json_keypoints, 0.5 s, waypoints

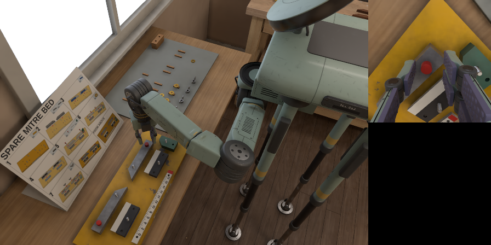R 543 263 77, -2 2 -100, -74 -68 0, 36. Base. Camera 160 802 1007, 24 -57 -79, -92 -40 1
{"arm": {"points": [545.4, 260.7, 197.4, 563.7, 281.9, 77.5, 522.7, 244.4, 77.4]}, "base": [0.0, 0.0, 0.000]}

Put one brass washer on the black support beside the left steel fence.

{"arm": {"points": [567.8, 111.7, 212.0, 575.4, 138.5, 92.0, 558.2, 85.6, 92.0]}}
